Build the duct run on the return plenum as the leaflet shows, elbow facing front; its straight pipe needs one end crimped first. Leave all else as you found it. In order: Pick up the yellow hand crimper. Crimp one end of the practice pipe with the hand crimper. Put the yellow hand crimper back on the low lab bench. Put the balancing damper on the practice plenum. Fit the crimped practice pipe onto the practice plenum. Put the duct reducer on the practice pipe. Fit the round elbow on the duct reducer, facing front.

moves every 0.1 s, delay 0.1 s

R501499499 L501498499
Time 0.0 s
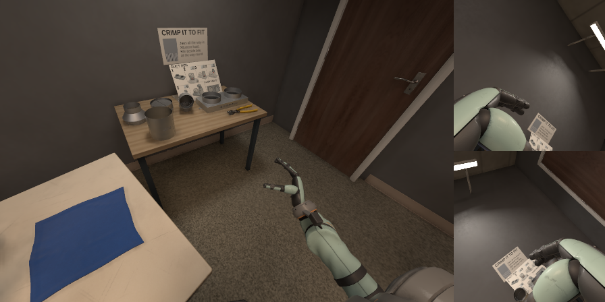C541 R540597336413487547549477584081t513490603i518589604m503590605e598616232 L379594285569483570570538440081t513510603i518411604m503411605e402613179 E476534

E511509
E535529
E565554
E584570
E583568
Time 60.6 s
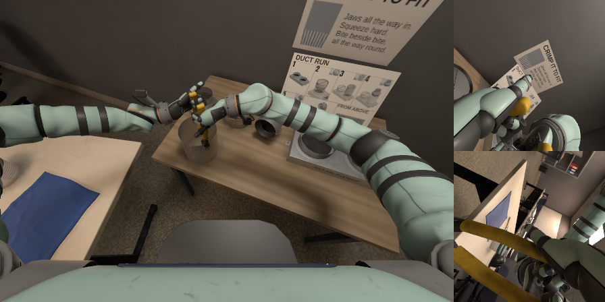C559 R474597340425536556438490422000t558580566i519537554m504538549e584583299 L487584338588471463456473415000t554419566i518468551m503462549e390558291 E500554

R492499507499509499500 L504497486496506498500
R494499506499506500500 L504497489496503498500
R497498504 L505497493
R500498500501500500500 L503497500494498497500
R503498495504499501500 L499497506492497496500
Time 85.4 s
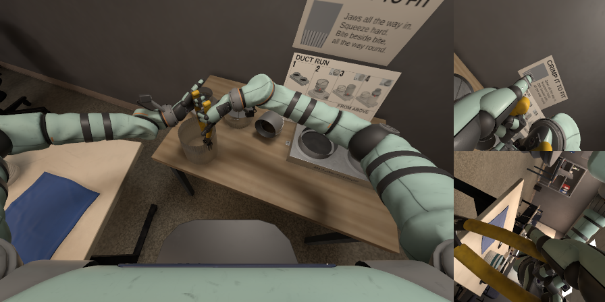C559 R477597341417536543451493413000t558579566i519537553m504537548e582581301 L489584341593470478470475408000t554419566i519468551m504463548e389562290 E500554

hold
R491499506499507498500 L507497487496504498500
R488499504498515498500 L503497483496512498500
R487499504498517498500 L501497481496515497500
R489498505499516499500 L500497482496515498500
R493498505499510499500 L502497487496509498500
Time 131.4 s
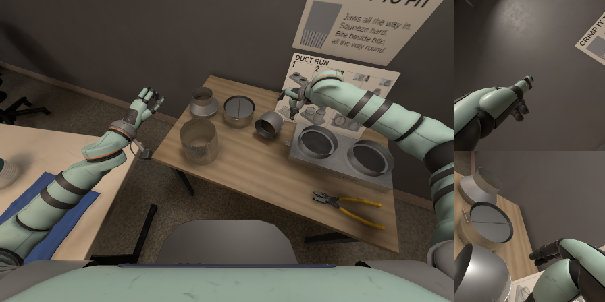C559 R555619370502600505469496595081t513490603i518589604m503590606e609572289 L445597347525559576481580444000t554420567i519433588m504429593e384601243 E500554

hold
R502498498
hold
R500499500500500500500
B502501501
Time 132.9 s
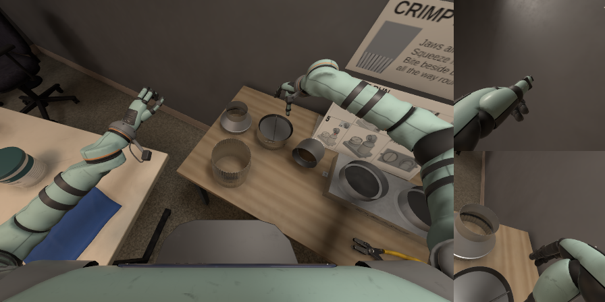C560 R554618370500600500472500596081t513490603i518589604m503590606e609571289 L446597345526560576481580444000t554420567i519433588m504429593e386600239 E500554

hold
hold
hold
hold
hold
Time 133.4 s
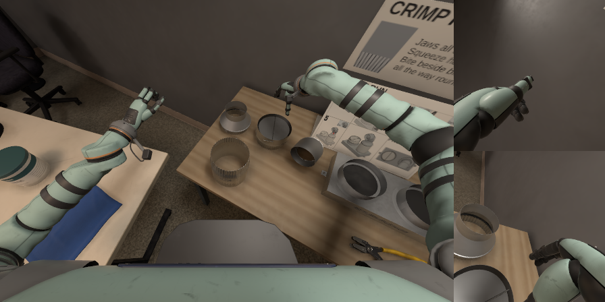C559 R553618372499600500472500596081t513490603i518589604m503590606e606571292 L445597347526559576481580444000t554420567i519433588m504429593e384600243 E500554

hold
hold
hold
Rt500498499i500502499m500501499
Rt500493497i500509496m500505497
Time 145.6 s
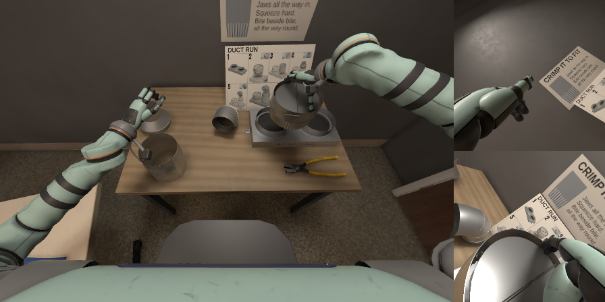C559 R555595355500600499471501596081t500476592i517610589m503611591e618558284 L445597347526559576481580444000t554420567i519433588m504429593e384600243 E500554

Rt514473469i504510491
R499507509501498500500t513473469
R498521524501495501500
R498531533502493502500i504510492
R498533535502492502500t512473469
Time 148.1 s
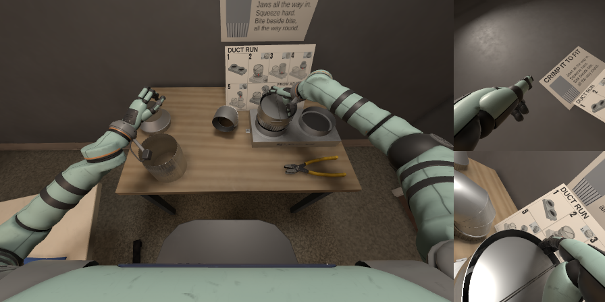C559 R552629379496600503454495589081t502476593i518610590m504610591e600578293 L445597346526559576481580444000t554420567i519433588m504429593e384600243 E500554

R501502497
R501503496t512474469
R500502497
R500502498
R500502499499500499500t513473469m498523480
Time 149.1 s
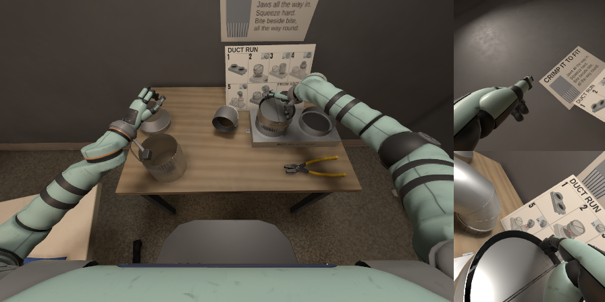C559 R552634379498600497454502589081t501476593i518611589m503611591e597580295 L445597346526559576481580444000t554420567i519433588m504429593e384600242 E500554

R500502500m499522480
R500503499t514473469m499522481
R500503499
R501503499m500522481
R501503499t513473469
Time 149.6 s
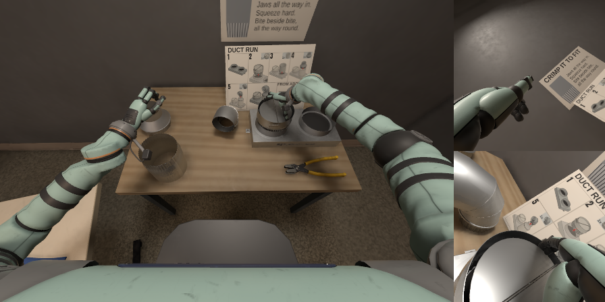C559 R552636380500600495454504589081t501476593i518610590m503611591e594580296 L445597346526559576481580444000t554420567i519433588m504429593e384600243 E500554

R500502499t513473469i502508492
Rt513473469
Rt513473469
Rt514473469
Rt512475474i502507495m501519485
R500497498t512490496i500497503m501501501
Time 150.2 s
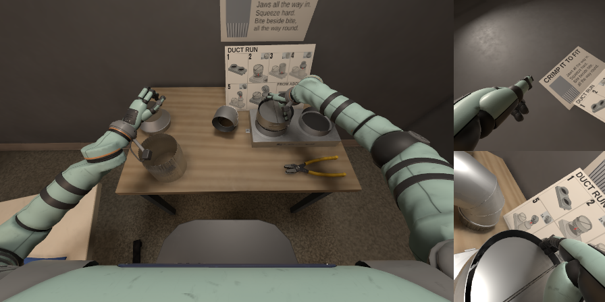C559 R552637380500600495454504589081t500476593i518610589m502611591e594581296 L445597346526559576481580444000t554420567i519433588m504429593e384600243 E500554

R500494498t512496500i500495504m501497503
R499493498t509499501i500495504m501496504
R499493497t506499500i500495504m501495504
R500493498t502501501i500496503m500494504
R501494499t501502501i500496503m500495503
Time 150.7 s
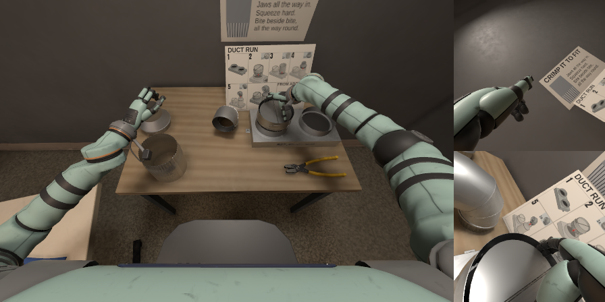C559 R552635380500600495454504589081t512474594i518605594m503607595e595580296 L445597346526559576481581444000t554420567i519433588m504429593e384600243 E500554

R500495500t500503502
Rt500501501i500499500m500499500
R500498499t500511506i500491504m500495502
Rt500501500i500500501m500500501
Rt500506503i500497502m500498501
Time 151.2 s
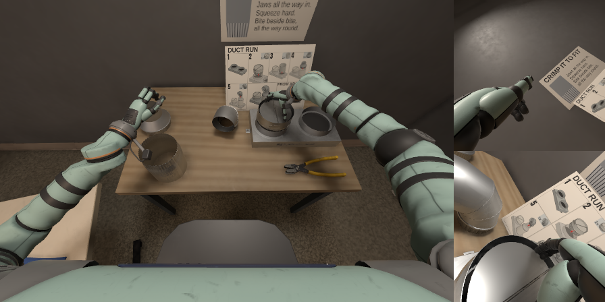C559 R551634380500600495454504589081t513478597i518600597m503601598e595579296 L445597346526559576481580444000t554420567i519433588m504429593e384600243 E500554

Rt500496497i500504498m500502499
Rt500497498
R501499498
hold
hold
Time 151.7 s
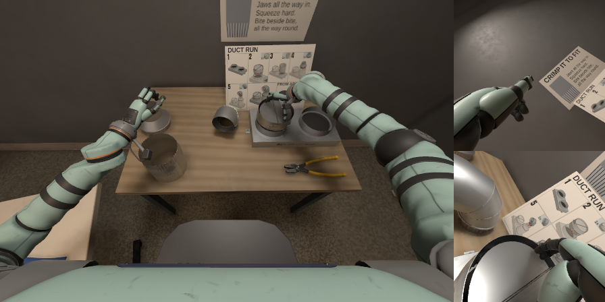C559 R552634380500600495454504589081t513478596i518601597m503601598e595579296 L445597346526559576481580444000t554420567i519433588m504429593e384600243 E500554

hold
Lt504503501i500497502m500499500
Lt515524512i500487506m500493502
Lt510555526i499472506m500483501
Lt485581529i499465501m500470500
Lt451586513i499471495m500472497
Lt451561499m500480495
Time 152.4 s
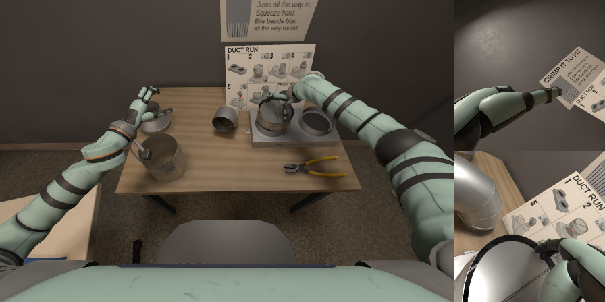C559 R552634380500600495454504589081t513478596i518601597m503602598e595579296 L445597346526559576481580444046t565468592i519406595m504413596e384600243 E500554

Lt466534489m500488496
Lt485514491
Lt497507495
Lt497502497
R500495499 L500499498498500499500t498498501i500502503m500502503
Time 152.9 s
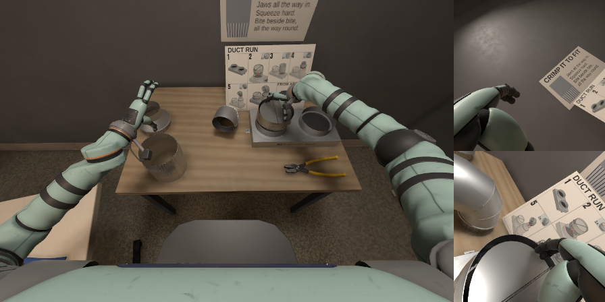C559 R552634380500600495454504589081t513478596i518601597m503602598e595579296 L445597346526559576481580444081t515531591i518390590m504390591e384601243 E500554

R500481498501500500500 L497503496490500494500t498492507i500508507m500508507
R501466496503501501500 L495508494482499489500t499489509i500512509m500512509
R503462486510502504500 L494510493477497488500t500490507i500512508m500512508
R504465475517502508500 L494510492475496489500t500493504i500506504m500506504
R505470468522503510500 L495510491475495492500t500496502i500504502m500504502
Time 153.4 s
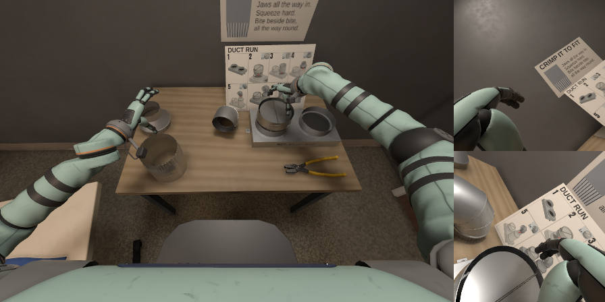C559 R552623377498600502455497589081t513478596i518601597m503602598e603576293 L444601344533572561492567426081t513522597i518401598m504400600e379593244 E500554

R505475466524503511500 L495511491475493495500t500499501i500501500m500501500
R503477466525503511500 L494512492475490499500t500499500i499507503m500505502e494479520
R503478467525503511500 L494512492476487502500t500505497i500500501m500501501e498485523
R503478468525503511500 L494512492478485505500t500499500
R503479468525503510500 L496512492480484508500t500490503i500503501m500503500
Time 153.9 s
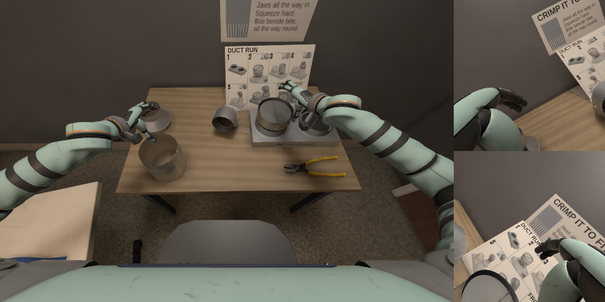C559 R553608362481587546465450580081t513478596i518601597m503602598e618586268 L440609339532590529512527404081t513518599i518407601m504406602e374582253 E500554

R504479468525503510500 L496512492482482510500t500477506i499513503m500508501
R505481470524503510500 L496512491484481512500t500500501i500500499m500499500
R504488481515503506500 L497512491486480514500t500507498i500495498m500496499
R502496493506502502500 L497511492489482515500
L499506497494489510500
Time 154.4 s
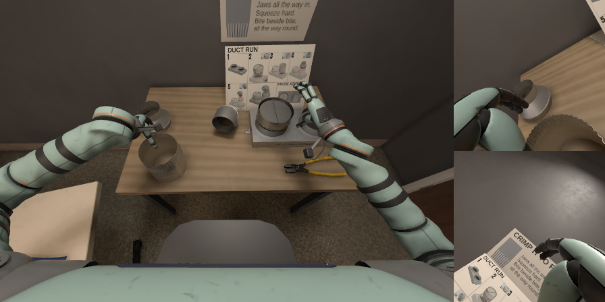C559 R555597348472558576480419555081t513478596i518601597m503602598e611606242 L437617334509599505542501409081t513512602i518408602m504407603e382585268 E500554

hold
L500499499i500499500
hold
L500498498
hold
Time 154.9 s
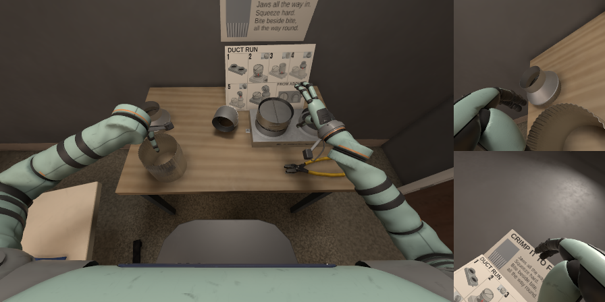C559 R555597348472557577480418554081t513478596i518601597m503602598e610607241 L436619333500600500551500414081t513516600i518405601m504405602e386586273 E500554

L500508499
L499523497
L499531496
L499530496500500500500
L499526497
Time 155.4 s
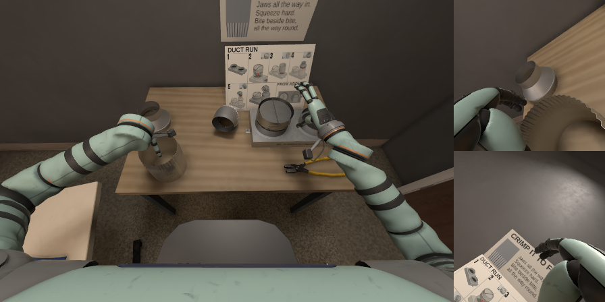C559 R555597348472557577480418554081t513478596i518601597m503602598e610607241 L436627332500600500551500414081t513516600i518405601m504405602e386590270 E500554

L500524499
L500518499t500505497i500494496m500494496
L500510499t501511493i500489492m500488492
L500504499t499513490i500486489m500485489
L500502499t500510491i500490492m500487490
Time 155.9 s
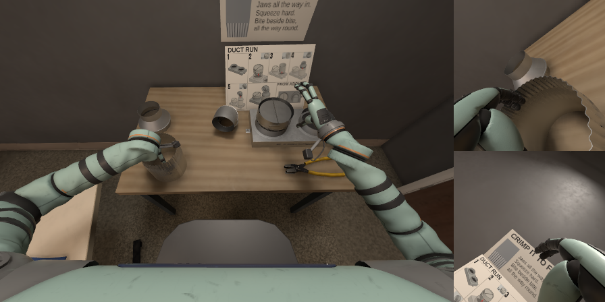C559 R555597348472557577480418554081t513478596i518601597m503602598e610607241 L436639332500600500551500414081t513521598i518400597m504400599e387594267 E500554

L500501499t500511490m499486490
Lt501513489m499484490
Lt501516487i500497498m499483489
Lt502518485m499483488
Lt502520483i500497498m499482487
Lt503522480m498480486
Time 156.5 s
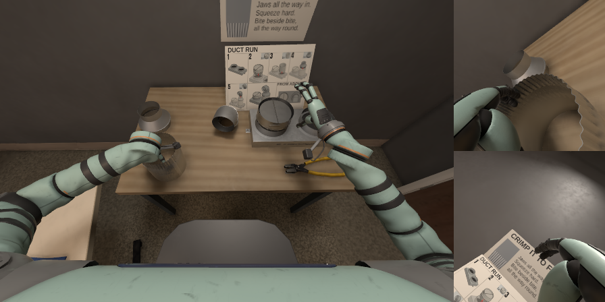C559 R555597348472557577480418554081t513478596i518601597m503602598e610607241 L436640332500600500551500414081t512519596i517392591m504397594e388594266 E500554

Lt503523478i501496497m498479485
Lt504525476m498478484
Lt504526474m498477483
Lt505528472i501495496m498475482
Lt506529470m498474481
Lt506530468m497474480
Lt507531466i501494495m497473478
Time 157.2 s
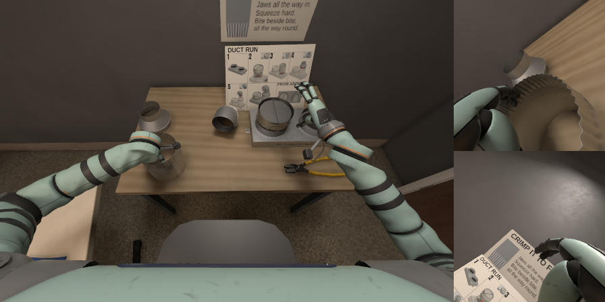C559 R555597348472557577480418554081t513478596i518601597m503602598e610607241 L436640332500600500551500414081t510519596i518392591m504396594e388594266 E500554

L498498499t507531465m497473477
Lt510532465m497472476
Li501493495m497472475
Li502493495m498471474
Lt511532465i502492494m498471473
R500498499500499500500t500502502i500498502m500498502 L500496499t511532465i503492494m498471473
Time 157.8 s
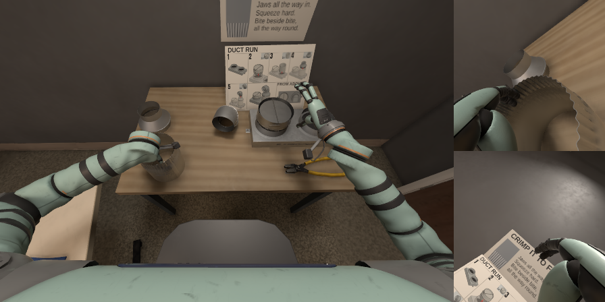C559 R555597348472557577480418554081t513478596i518601597m503602598e610607241 L436640332500600500551500414081t505519596i517392591m503395594e387594266 E500554

R498495498501495502500t500505503i500495503m500496503 L500484499e498493505
R496492497503491504500i500495503m500495503 L501471499501501500500t511532465i503492494
R495491496504489505500i500495503m500496503 L504466499504504498500m498472473
R495491496504489505500 L507466499507506496500i504492494
R495491497504489505500t500501501 L510473499509509495500t512533465i504492493
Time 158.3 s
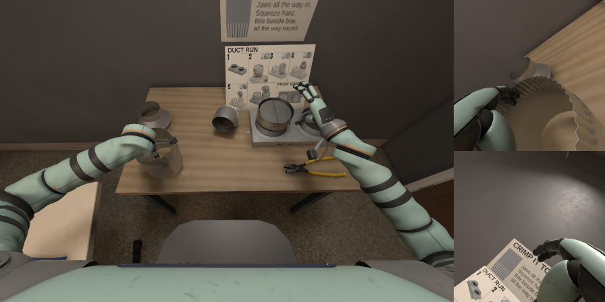C559 R553595347461553575479415549081t513482599i518596600m503597601e614603242 L436631332502600503549501413081t502518596i517391590m503393594e385590267 E500554

R495491497503489505500i500498501m500498501 L511481500511511494500t513533465
R494491497503489505500t500509503i500492503m500495501 L512484500512512493500t513533465
R494491497504489505500t500501500i501500500m500499500 L512484499512512493500t513533465i504492493
R495491497504489505500t500499499i500502499m500501499 L511485499512512493500t513533465i505492493
R494491497503488505500 L512485499512512493500t513533465
